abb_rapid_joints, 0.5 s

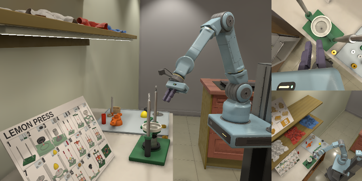R joints -11 18 16 120 37 5 130, 534 236 245, 53 38 -76, 58 -82 -1, 12. Torso joints 595. Base. Camera 733 1178 495, -6 -97 -22, -100 6 1
MoveAbsJ [-10.6,18.1,15.8,119.5,37.4,5.0,130.0], vmax, fine, tool0;
g_MoveTo 12.0;
Set_torso [595.4];
Set_base [0.0,0.0,0.0];

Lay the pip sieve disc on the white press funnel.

MoveAbsJ [14.2,16.9,35.2,128.1,41.9,-1.8,125.2], vmax, fine, tool0;
